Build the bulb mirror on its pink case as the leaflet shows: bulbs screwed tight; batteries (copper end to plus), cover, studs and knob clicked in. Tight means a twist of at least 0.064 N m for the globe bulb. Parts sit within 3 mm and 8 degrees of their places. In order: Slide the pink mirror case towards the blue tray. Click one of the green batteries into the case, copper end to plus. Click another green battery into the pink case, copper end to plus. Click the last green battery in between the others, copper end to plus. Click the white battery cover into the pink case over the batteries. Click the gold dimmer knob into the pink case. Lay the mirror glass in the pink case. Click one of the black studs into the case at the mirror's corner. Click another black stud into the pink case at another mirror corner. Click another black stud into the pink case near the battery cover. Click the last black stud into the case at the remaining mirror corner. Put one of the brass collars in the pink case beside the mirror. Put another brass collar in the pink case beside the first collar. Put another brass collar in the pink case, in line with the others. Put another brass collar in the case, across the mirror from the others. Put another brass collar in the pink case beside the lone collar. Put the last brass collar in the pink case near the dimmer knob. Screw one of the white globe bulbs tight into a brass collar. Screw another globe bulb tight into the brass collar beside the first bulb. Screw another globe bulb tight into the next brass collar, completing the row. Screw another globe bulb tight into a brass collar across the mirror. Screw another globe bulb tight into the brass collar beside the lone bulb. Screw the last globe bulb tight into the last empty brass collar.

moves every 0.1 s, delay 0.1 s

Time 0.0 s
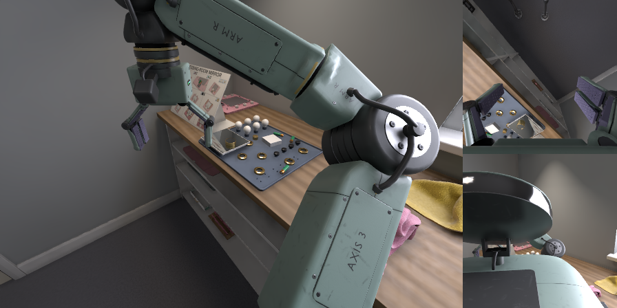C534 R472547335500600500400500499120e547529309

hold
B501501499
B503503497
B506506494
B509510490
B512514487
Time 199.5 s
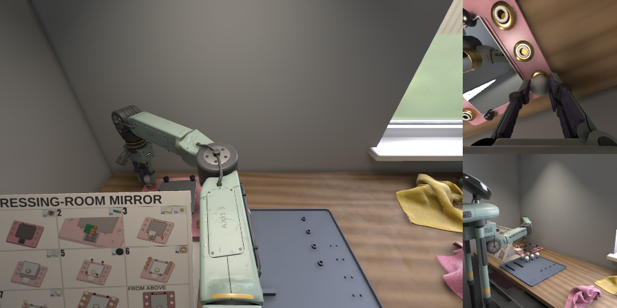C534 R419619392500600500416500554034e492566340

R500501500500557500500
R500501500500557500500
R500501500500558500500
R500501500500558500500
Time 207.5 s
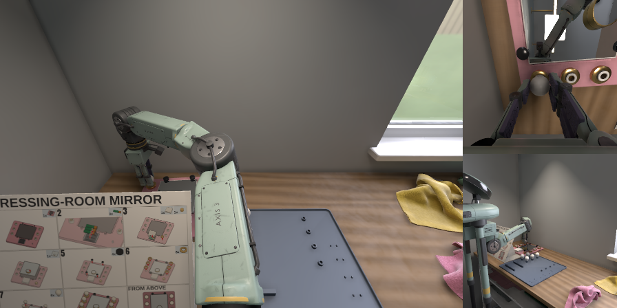C534 R419620392500600500500500400036e492559338

hold
hold
hold
R500490500
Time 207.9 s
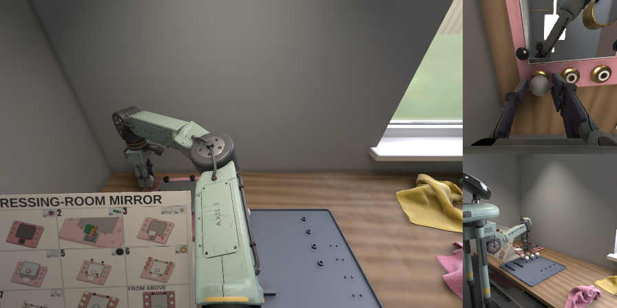C534 R419620392500600500499500400044e492559338

R501479499500497500500
R510470493500484500500
R520470486500471500500
R527478482500461500500
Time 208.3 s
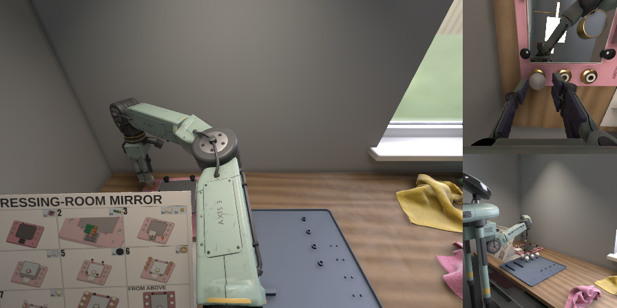C534 R423609389500600500520500402044e497553337

R530487479500456500500
R534494476499454500500
R539496473499453500500
R545498470499453500500
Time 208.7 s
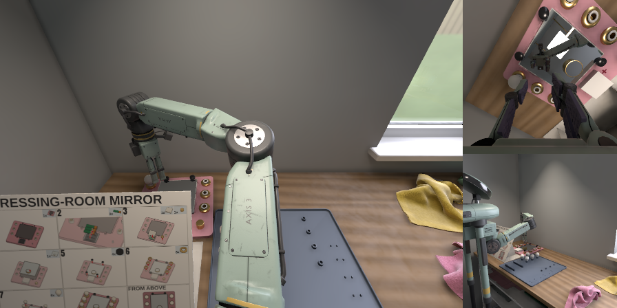C534 R437605379500600501575501434044e516550335

R547500468499453499500
R547501467499453499500e552508485
R547501467499453500500e552512482
R548501467499453500500e551513479
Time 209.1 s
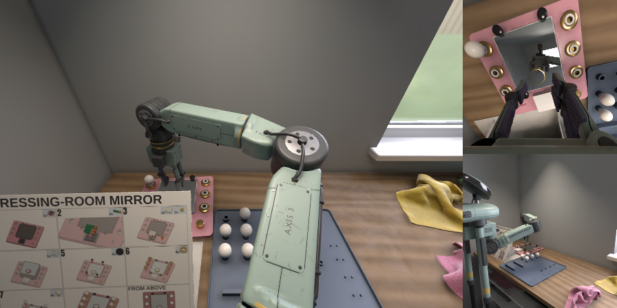C534 R453605368500600501599500487044e532551330

R549501466499453499500e549514476
R549501466499453499500e548516473
R548501467499453499500e545518471
R544502469499453499500e540508467
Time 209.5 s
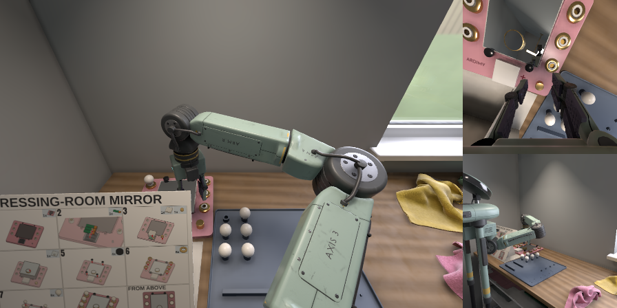C534 R476605353500600501582500558044e558558317

R540504472499454499500e534505467
R536506475498457499500e530509470
R532509478498462500500e526504469
R524515483499477500500e521503473
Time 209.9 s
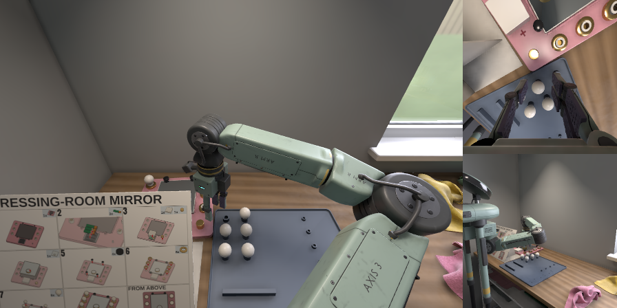C534 R491607342500600500533500594044e571561303

R518519487e515506480
R510514493
hold
hold
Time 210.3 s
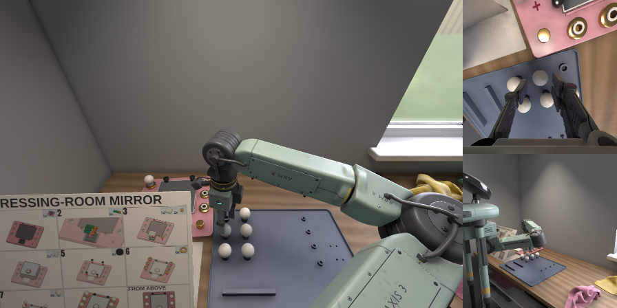C534 R496613339500600500527500596044e576563298

R500500500
hold
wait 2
R501513500
R501525501
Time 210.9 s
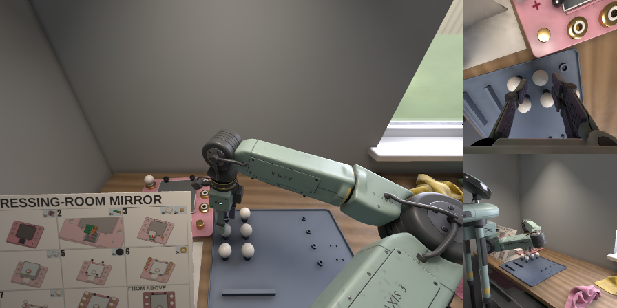C534 R496613339500600500527500596044e576563298

R501526501
R500517501500500500487
R500508500
hold
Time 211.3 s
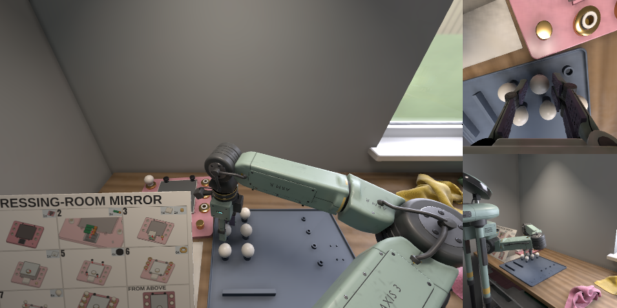C534 R496623339500600500527500596040e576567298

hold
hold
R500500500500500500494
hold
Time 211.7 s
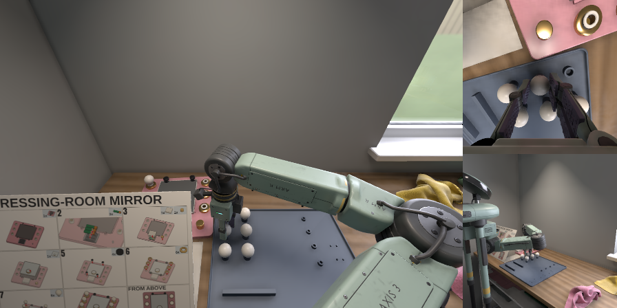C534 R496623339500600500527500596034e576567298

hold
R500489500500497500500
R498477501500492500500
R491467506500479500500
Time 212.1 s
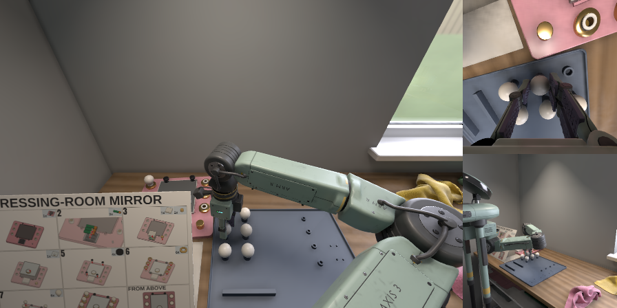C534 R496618339500600500522500598034e576566298

R483465513500465500500
R475473518500457500500e477484526
R470482522500454500500e472484529
R463490527500453500500
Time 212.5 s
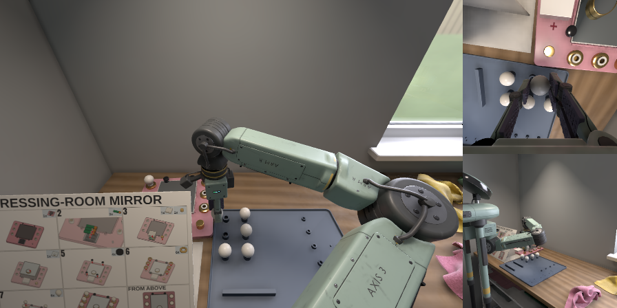C534 R488607345500600500474500597034e570562305

R458496531501453500500
R453500532501453500500e457494536
R450500530501453500500e453491533
R448499529501453500500e452497531
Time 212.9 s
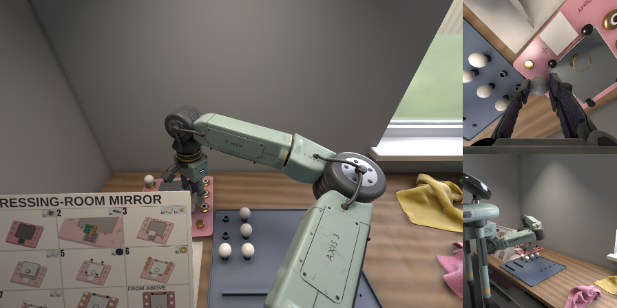C534 R468605359501600499415501552034e549558324

R447500527501454501500
R445501524501453501500
R445501520501454501500
R446502517501454501500
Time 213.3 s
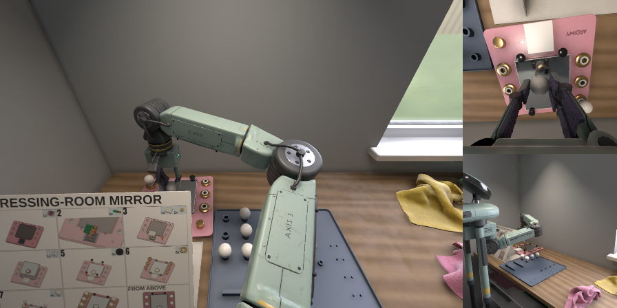C534 R445605368500600499401500488034e527561335

R449503516501454501500
R455506514501456500500
R462509511501461500500
R471516508501476501500
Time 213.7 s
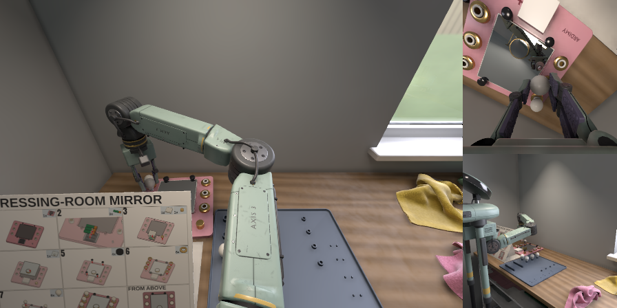C534 R428607373501600499422500437034e511563339

R479520506501491501500
R489515504
hold
hold
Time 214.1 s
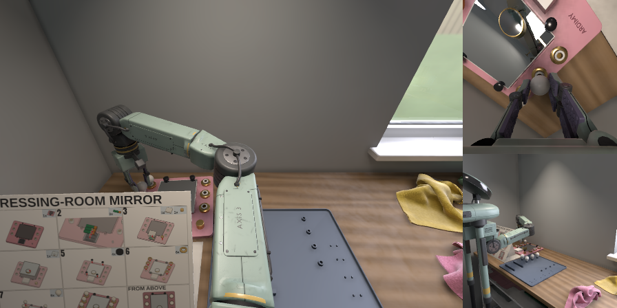C534 R420613376500600500432500427034e502566340

R501500500
hold
hold
hold
R500505500500492500500
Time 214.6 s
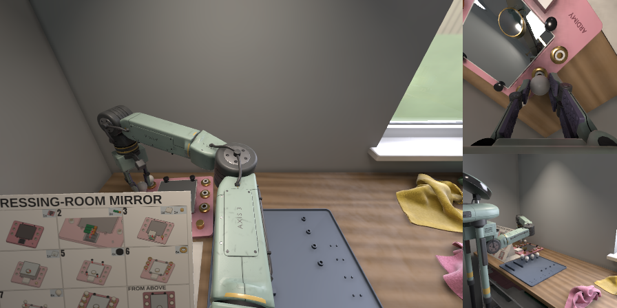C534 R420613376500600500432500427034e502566340

R500510501500485500500
R500511501500488500500
R500507500
R500506500
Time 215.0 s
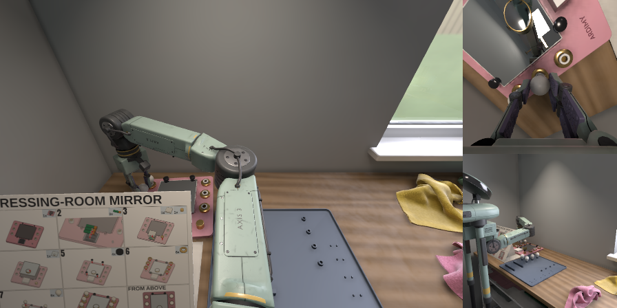C534 R420616376500600500443500418034e502568340

R500506500500504500500
R500504500500524500500
R501502500500546500500
R501502500500558500500
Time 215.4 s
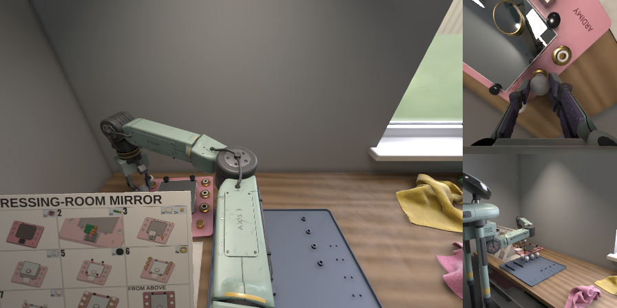C534 R420618376500600500426500432034e502569341

R501502500500561500500
R501502500500563500500
R501502500500562500500
R500502500500562500500
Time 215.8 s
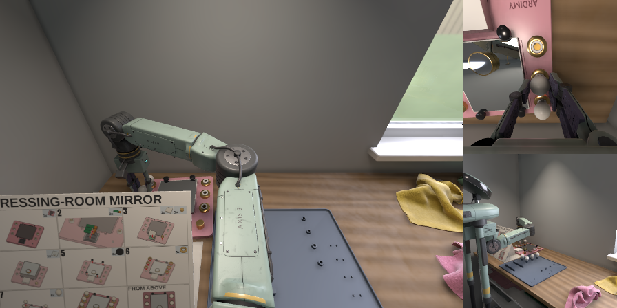C534 R420618376500600500401500512034e503567340

R500502500500563500500
R500502500500562500500
R500502500500561500500
R500502500500562500500
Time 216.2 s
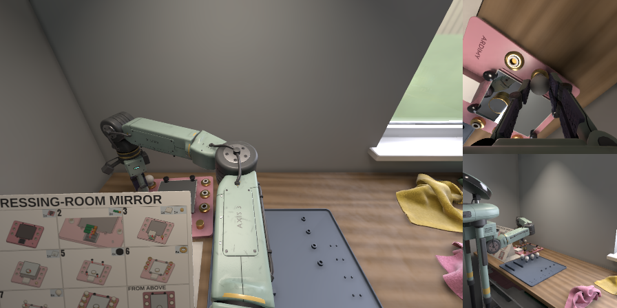C534 R420618376500600500445500584034e503565340

R500502500500562500500e500500500
R500502500500562500500
R500502500500562500500
R500502500500562500500
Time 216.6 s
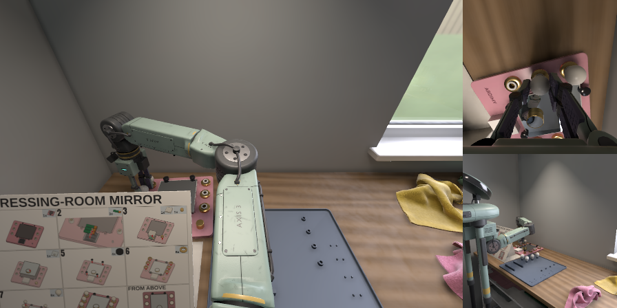C534 R420618376500600500540500592034e503563340

R500502500500562500500
R500502500500562500500
R500502500500562500500
R500502500500561500500
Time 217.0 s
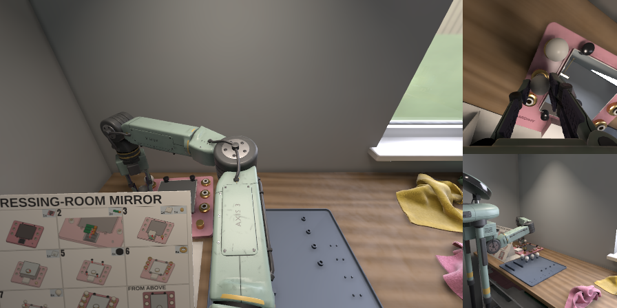C534 R420618376500600500592500538034e503561339

R500502500500561500500
R500502500500562500500
R500502501500563500500
R500502501500561500500
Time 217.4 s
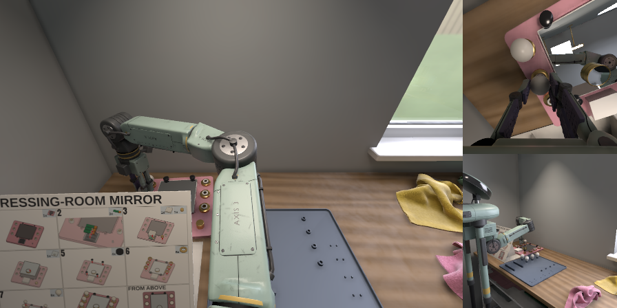C534 R420618376500600500589500454034e503557338

R500502501500562500500
R500502501500562500500
R500502501500559500500
R500502500500538500500
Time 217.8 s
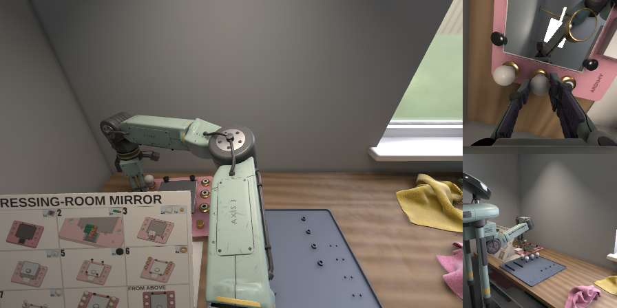C534 R420618376500600500522500402034e502554337

R500502500500516500500
hold
hold
R500500500
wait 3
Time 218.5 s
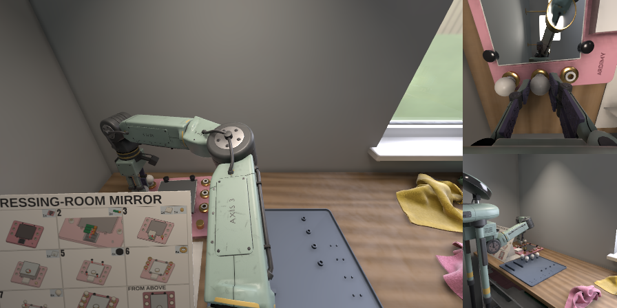C534 R420618376500600500499500400034e501552337

R500500500500500500510
R500500500500500500508
hold
hold
R500500500500498500500
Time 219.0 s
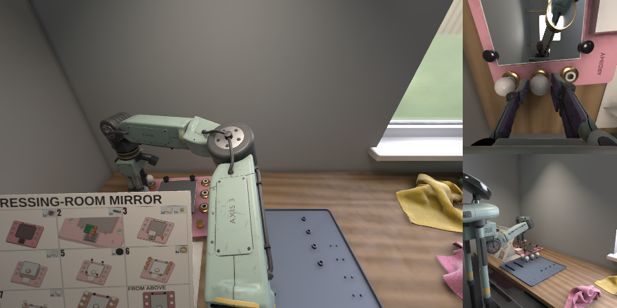C534 R420618376500600500499500400044e501552337

R500500500500481500500
R501500500500460500500
R501500500500447500500
R500500500500444500500
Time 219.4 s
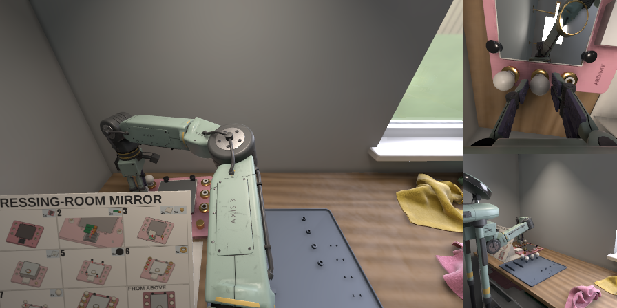C534 R420618376500600500535500406042e502554337

R500501500500442500500
R500500500500441500500
R500500500500442500500
R499500500500443500500
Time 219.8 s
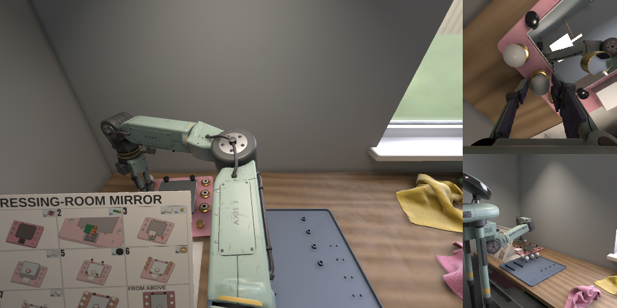C534 R420618376500600500588500453042e503557338

R500500500500444500500
R500500500500442500500
R500500500500442500500
R500500500500443500500
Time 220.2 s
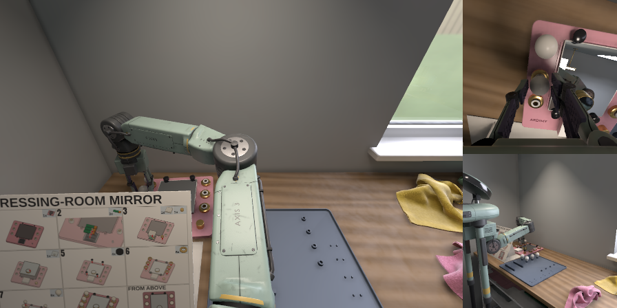C534 R420618376500600500594500533042e503560339

R500500499500442500500
R500500500500442500500
R500501500500443500500
R500500500500442500500
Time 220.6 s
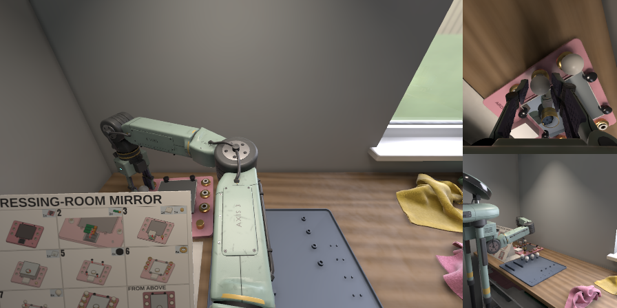C534 R420618376500600500531500595042e503563340

R500500500500442500500
R500500500500442500500
R500501500500443500500
R500500500500443500500
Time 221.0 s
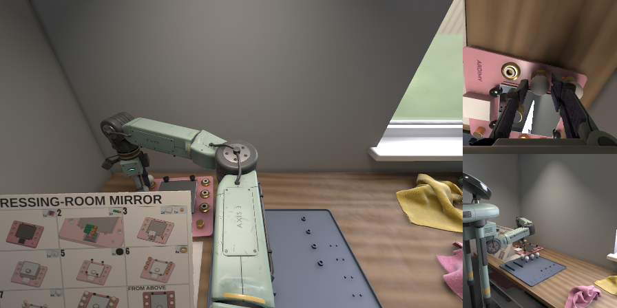C534 R420618376500600500450500587042e503565340

R500500500500444500500
R500500500500444500489
R500500500500461500500
R500500500500482500500
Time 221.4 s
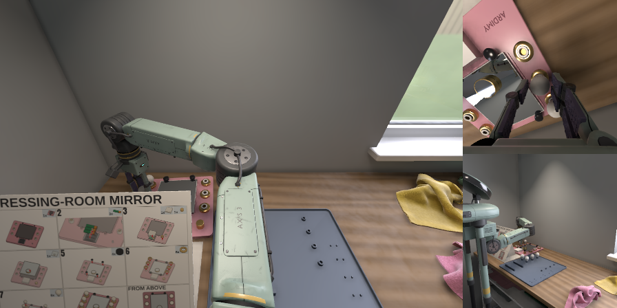C534 R420618376500600500406500534042e503566340

hold
R500500500500502500500
R500500500500519500500
R500500500500540500495
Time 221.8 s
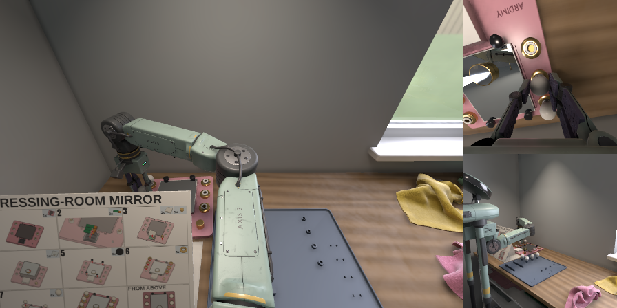C534 R420618376500600500402500522034e503566340

R500500500500554500500
R500500500500556500500
R500500500500558500500e499498500
R500500500500557500500
